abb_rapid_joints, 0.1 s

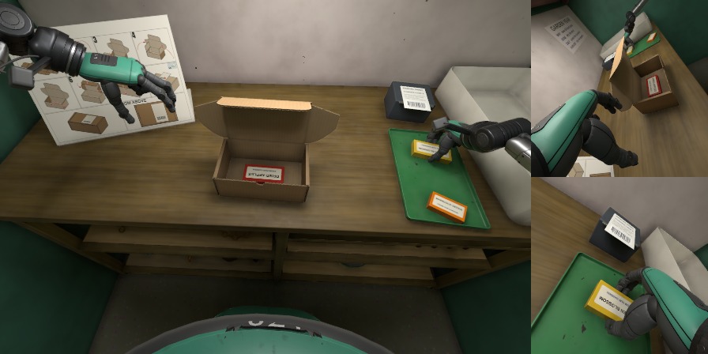R joints 36 55 -38 74 43 -41 32, 594 -451 25, 11 2 -99, 96 -27 10, 49, tips 15 15 125, 23 79 125, 6 79 125, -10 42 57, -22 41 52. L joints 44 57 -27 87 103 -79 -58, 509 282 202, 7 -17 -98, -30 94 -18, 80, tips 15 1 125, 24 -94 126, 6 -94 126, -10 -40 66, -21 -39 59. Torso joints 294. Base. Head 3 50. Camera 108 4 539, 58 4 -82, 6 -100 0
T_ROB_R: MoveAbsJ [35.6,55.1,-37.7,73.7,43.1,-41.5,32.4], vmax, fine, tool0;
T_ROB_R: g_MoveTo 49.2;
T_ROB_R: Set_thumb [14.8,14.9,124.6];
T_ROB_R: Set_index [23.4,79.2,125.2];
T_ROB_R: Set_middle [6.3,79.1,125.1];
T_ROB_R: Set_ring [-10.0,41.6,56.8];
T_ROB_R: Set_little [-21.7,41.4,51.7];
T_ROB_L: MoveAbsJ [44.0,57.0,-26.5,87.4,103.3,-79.3,-58.1], vmax, fine, tool0;
T_ROB_L: g_MoveTo 79.8;
T_ROB_L: Set_thumb [14.8,0.9,124.8];
T_ROB_L: Set_index [23.6,-94.0,125.6];
T_ROB_L: Set_middle [6.3,-93.8,125.6];
T_ROB_L: Set_ring [-9.8,-40.2,65.9];
T_ROB_L: Set_little [-21.5,-39.4,59.2];
Set_torso [294.4];
Set_base [0.0,0.0,0.0];
Set_head [3.2,50.4];

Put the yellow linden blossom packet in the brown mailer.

T_ROB_R: MoveAbsJ [36.0,57.0,-36.8,76.7,44.1,-43.9,32.8], vmax, fine, tool0;
T_ROB_R: g_MoveTo 34.8;
T_ROB_R: Set_thumb [15.3,26.9,123.4];
T_ROB_R: Set_index [22.8,74.2,124.5];
T_ROB_R: Set_middle [6.2,74.2,124.1];
T_ROB_R: Set_ring [-10.6,42.0,56.4];
T_ROB_R: Set_little [-21.6,41.7,51.0];
T_ROB_L: MoveAbsJ [43.9,57.1,-26.5,87.5,103.4,-79.2,-58.1], vmax, fine, tool0;
T_ROB_L: g_MoveTo 79.7;
T_ROB_L: Set_thumb [14.9,0.8,124.8];
T_ROB_L: Set_index [23.6,-93.9,125.5];
T_ROB_L: Set_middle [6.3,-93.9,125.7];
T_ROB_L: Set_ring [-9.9,-40.3,66.1];
T_ROB_L: Set_little [-21.0,-39.5,59.4];
